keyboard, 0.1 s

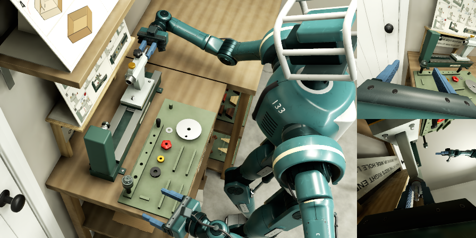R -86 1112 1113, -32 -1 -95, 95 -6 -32, 25. L -22 1127 521, -81 26 52, 54 1 84, 86. Base. Camera 1324, 3 80 59, 100 -4 0

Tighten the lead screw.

R> w1 k3 l10 x7
